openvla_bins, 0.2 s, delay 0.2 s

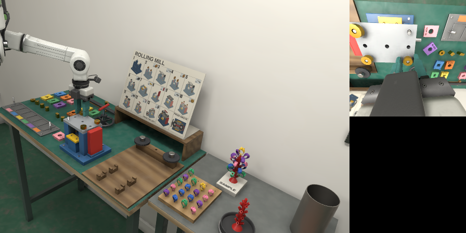R -410 -21 1211, -12 88 46, -90 -29 32, 33. Base. Camera 741, 12 -88 -46

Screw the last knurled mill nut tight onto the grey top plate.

149 126 124 134 93 109 90 128 128 128
